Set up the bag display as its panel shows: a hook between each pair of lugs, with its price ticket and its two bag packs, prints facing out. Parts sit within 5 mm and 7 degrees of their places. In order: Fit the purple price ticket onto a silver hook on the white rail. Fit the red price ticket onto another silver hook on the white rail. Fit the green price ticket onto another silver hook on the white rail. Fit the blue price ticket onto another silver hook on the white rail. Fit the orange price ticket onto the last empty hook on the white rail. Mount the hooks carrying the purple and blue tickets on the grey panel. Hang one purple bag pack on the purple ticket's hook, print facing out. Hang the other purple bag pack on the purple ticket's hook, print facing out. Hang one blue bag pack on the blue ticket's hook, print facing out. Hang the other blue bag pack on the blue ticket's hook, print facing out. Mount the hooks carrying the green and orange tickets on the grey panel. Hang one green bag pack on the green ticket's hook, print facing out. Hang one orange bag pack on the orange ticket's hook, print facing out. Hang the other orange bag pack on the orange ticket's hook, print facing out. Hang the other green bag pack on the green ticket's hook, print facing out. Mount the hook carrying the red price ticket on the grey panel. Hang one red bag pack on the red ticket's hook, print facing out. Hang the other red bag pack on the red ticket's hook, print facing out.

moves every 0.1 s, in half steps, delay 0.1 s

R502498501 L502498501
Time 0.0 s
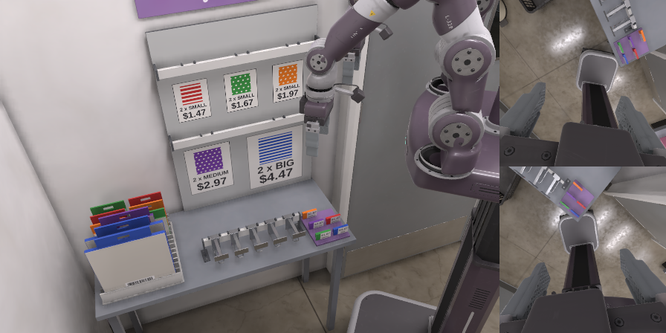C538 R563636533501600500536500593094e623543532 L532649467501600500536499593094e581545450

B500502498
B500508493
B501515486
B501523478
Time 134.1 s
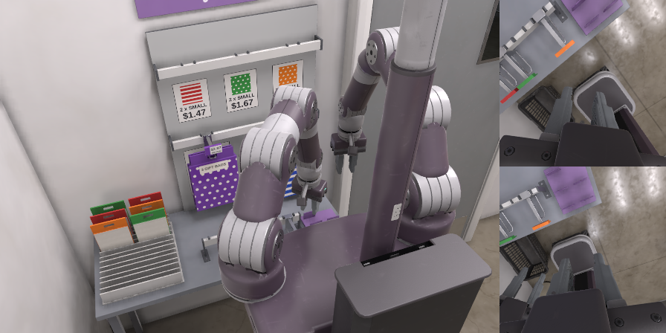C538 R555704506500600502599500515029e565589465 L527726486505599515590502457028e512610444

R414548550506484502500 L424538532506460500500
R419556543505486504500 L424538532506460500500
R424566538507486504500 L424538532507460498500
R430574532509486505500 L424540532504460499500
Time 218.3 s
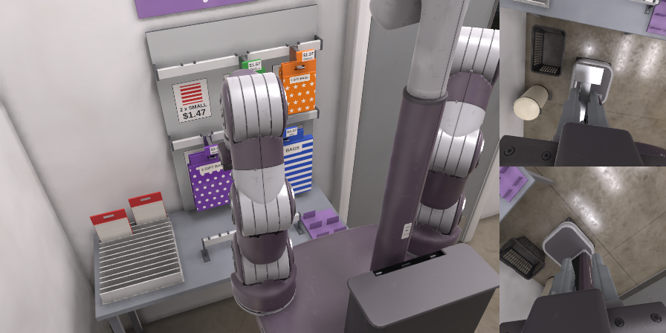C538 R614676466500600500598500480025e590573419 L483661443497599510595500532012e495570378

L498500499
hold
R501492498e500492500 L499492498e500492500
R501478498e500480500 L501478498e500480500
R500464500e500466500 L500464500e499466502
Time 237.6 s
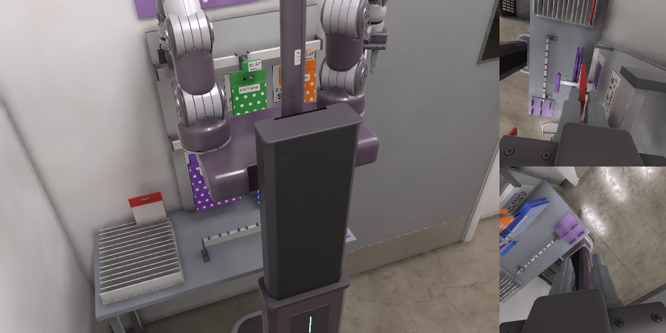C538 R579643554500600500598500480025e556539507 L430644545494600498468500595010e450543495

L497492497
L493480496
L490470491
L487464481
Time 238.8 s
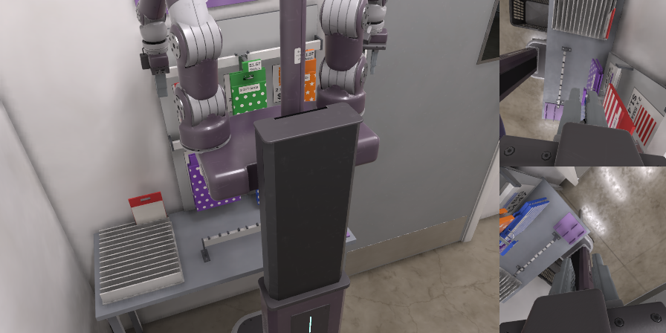C538 R579643554500600500598500480025e556540507 L424635513494600499468499595027e459536469

L485516445498500499500
L477532472499498498500
L468554495501498498500
L455576510503498497500
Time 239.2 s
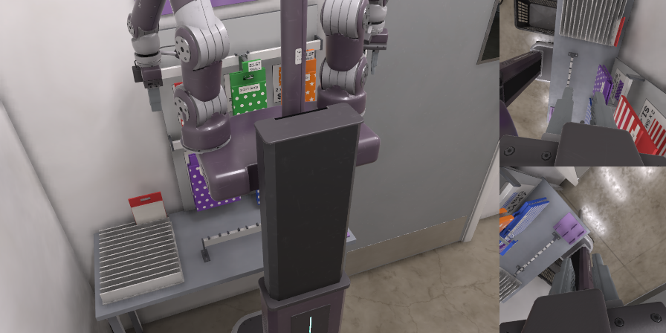C538 R579643554500600500598500480025e556539507 L420642506495600499467499594026e457537470

L449590518503498497500
L447596524505496497500
L447598526505496497500
L447600524505496497500
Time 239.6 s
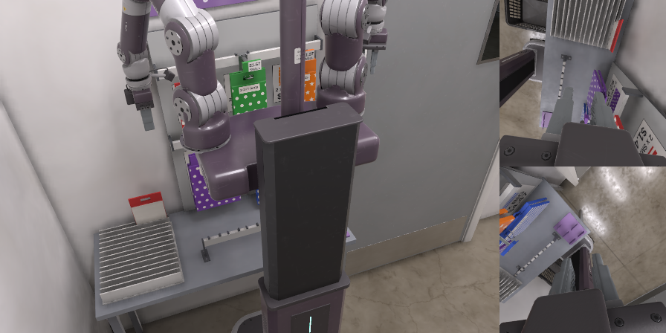C538 R579643554500600500598500480025e556539507 L409661511499600502465498594026e437545486

L449600525505498497500
L450600523505498497500
L450600523
L450600521502500499500
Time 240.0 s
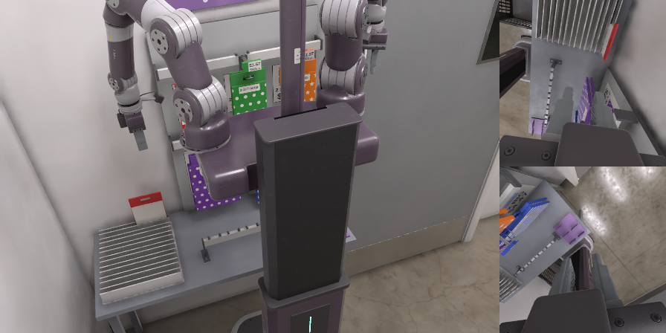C538 R579643554500600500598500480025e556539507 L398683516502600504463497593026e419561497

L452600521504500499500
L452602521504502499500
L452602521504502499500
L452602521504502499500
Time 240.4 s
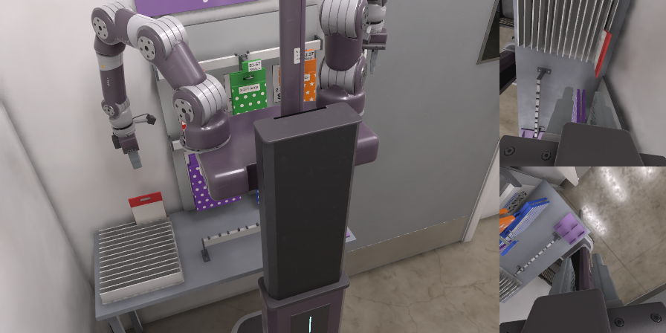C538 R579643554500600500598500480025e556539507 L389701520504600505464497593026e409576502

Re500502500 L453600519506504500500e444600519
L453600519506506502500
L455598520506504502500
L457592519506504502500
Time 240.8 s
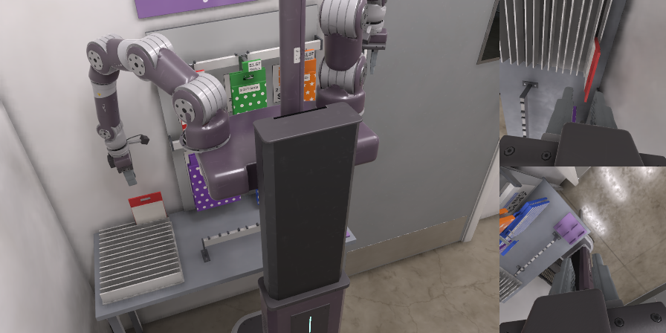C538 R579643554500600500598500480025e555540507 L378725525506600508467494594026e396603506

L466574515506504502500
L478550510504504501500
L488526505504502501500
L498510501
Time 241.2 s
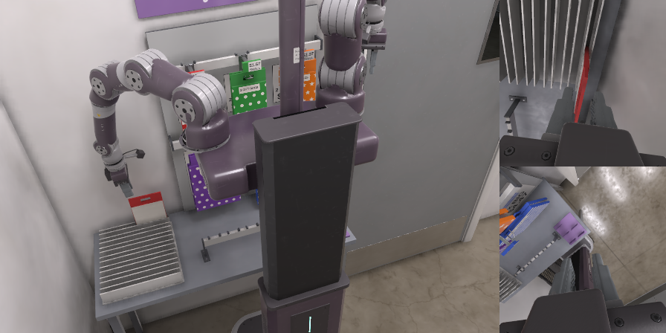C538 R579643554500600500598500480025e555540507 L373737527506599511469492595026e394617506

hold
hold
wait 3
L502496499
hold
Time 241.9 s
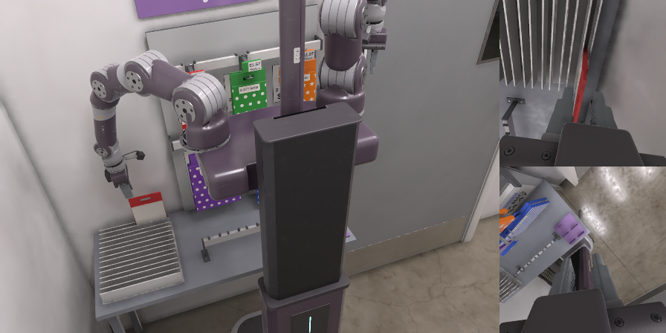C538 R579643554500600500598500480025e555540507 L373738528506599511469491595026e394617506

hold
hold
L500510500
L499522502498500499500
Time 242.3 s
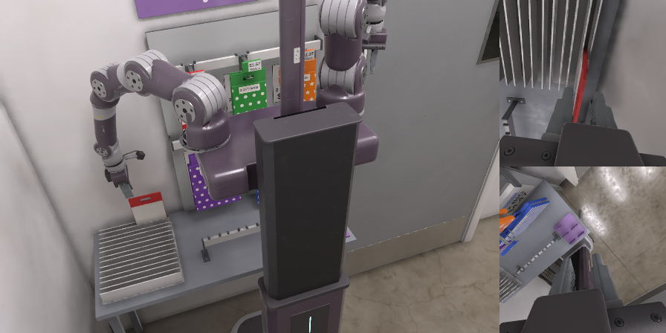C538 R579643554500600500598500480025e555540507 L373738528506599511469491595026e394618506

L501536502
L501542502
L501538502
L499528502499500502474
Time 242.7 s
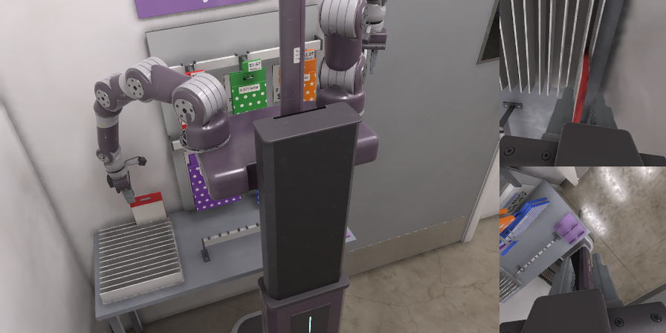C538 R579643554500600500598500480025e555540507 L373746528506599510469492595026e395625506

L502514501
L502504499
hold
L501496498
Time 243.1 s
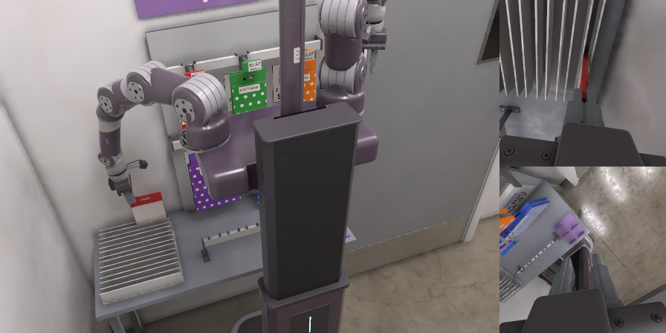C538 R579643554500600500598500480025e555540507 L373749529506599510469492595004e396629506

L501484498
L501468496
L504448493
L507430492501502498500
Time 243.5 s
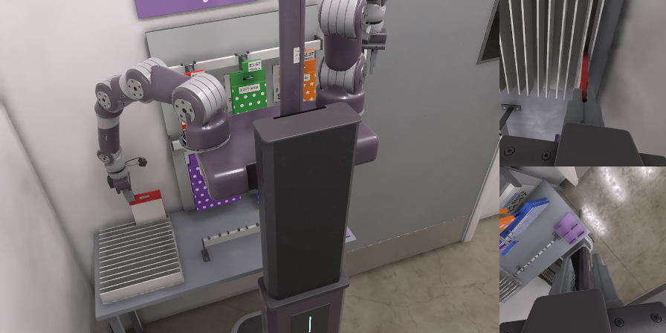C538 R579643554500600500598500480025e555540507 L372743528505599510469492595004e395622506

L511420491501506498500
L518418489499516498500
L534416483496532499500
L550412479494550498500
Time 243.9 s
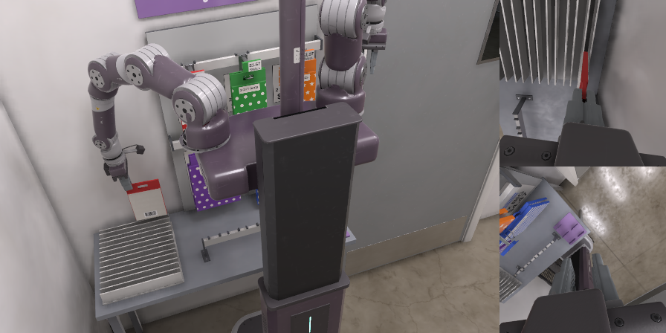C538 R579643554500600500598500480025e555540507 L375728527506599509477492597004e395610506

L563412477494562498500
L570416475494568498500
L574420474494570498500
L574424474494572498500
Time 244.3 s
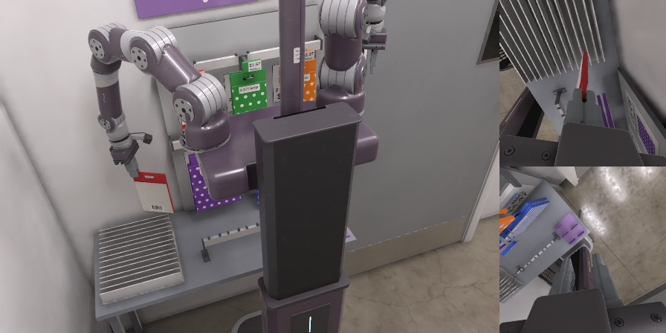C538 R579643554500600500598500480025e555540507 L388711522509600503522496598004e401590506

L574424474494572500500
L574424474496572501500
L574424476496572501500
L572422475496572501500
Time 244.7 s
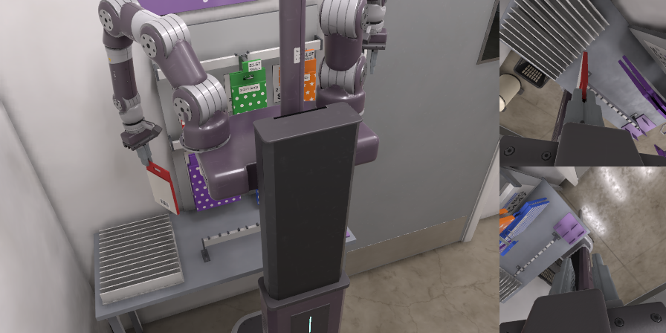C538 R579643554500600500598500480025e555540507 L402695516506600496567499574004e412573506

L572422475496572501500
L573422478498572501500
L573422480499572502500
L572422482499574502500
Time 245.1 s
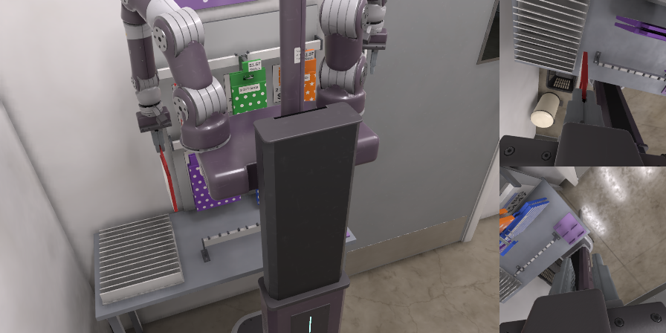C538 R579643554500600500598500480025e555540507 L417679512501600492595502531004e428557501

L573422486499572502500
L573422492501572502500
L573426499501572502500
L576430505501572502500
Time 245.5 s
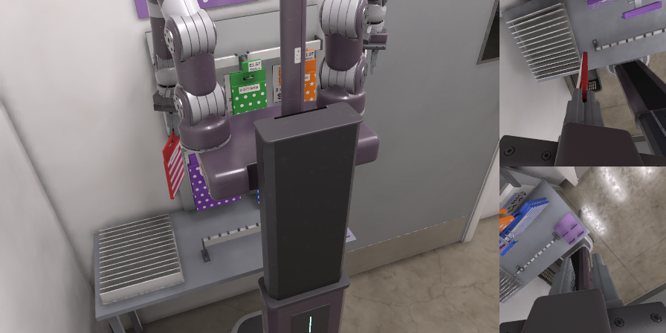C538 R579643554500600500598500480025e555540507 L434660510493600495596506473004e451541485

L575432516502572501500
L574436526502572501500
L572444540500572500500
L567450555500570500500
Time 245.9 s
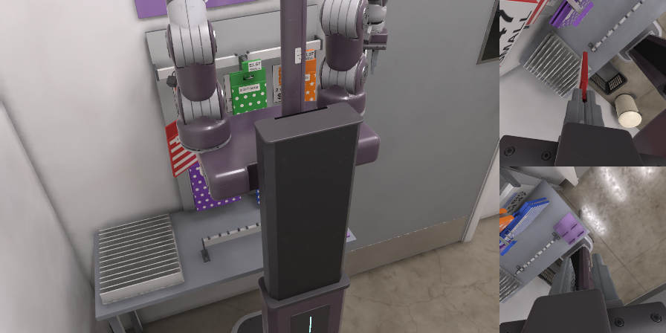C538 R579643554500600500598500480025e555540507 L448649513489599501574508433004e459537472

L559460569496566499500
L549468575494560498500
L534482560494544498500
L522488540496526499500
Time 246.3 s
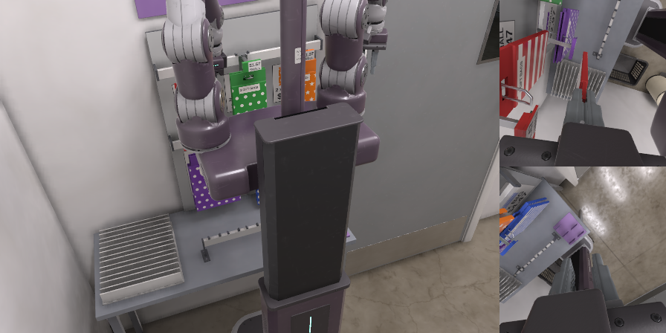C538 R579643554500600500598500480025e555540507 L460641528490599502535505406004e461536476

L509494517498514499500
hold
L499498498
hold
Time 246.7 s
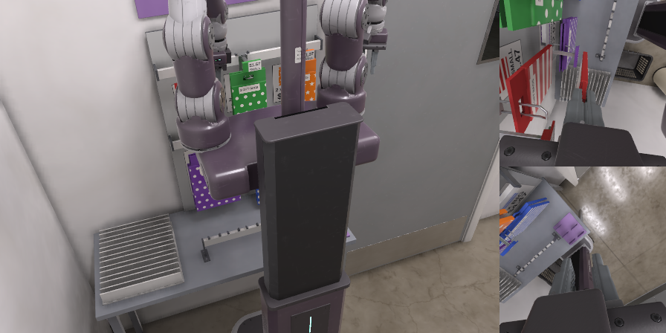C538 R579643554500600500598500480025e555540507 L461640530491600502529504404004e461536478

hold
hold
L498500501
hold
hold
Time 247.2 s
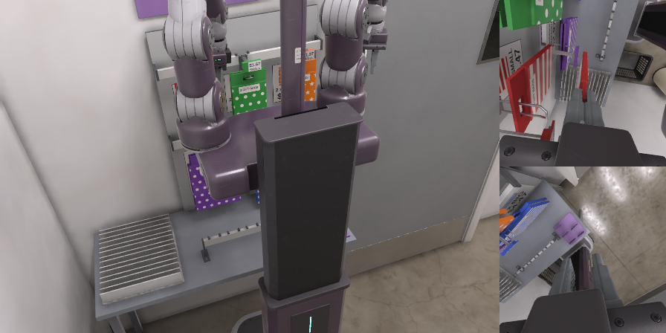C538 R579643554500600500598500480025e555540507 L461640530491600502529504404004e461536479

hold
Re496512491 L495500509e499514498
L490502520
L484502533
